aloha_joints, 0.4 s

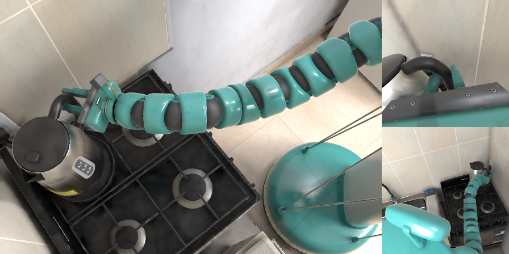R joints -17 22 -9 11 -56 -18 47, 929 72 284, 94 -16 -29, -16 -99 0, 27. Torso joints 782. Camera 597 395 1113, 4 -33 -94, -99 -13 0
[-0.291, 0.379, -0.153, 0.197, -0.985, -0.314, 0.817, 0.24, 0.782]

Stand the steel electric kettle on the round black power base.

[-0.262, 0.375, -0.172, 0.202, -0.988, -0.313, 0.835, 0.00, 0.769]
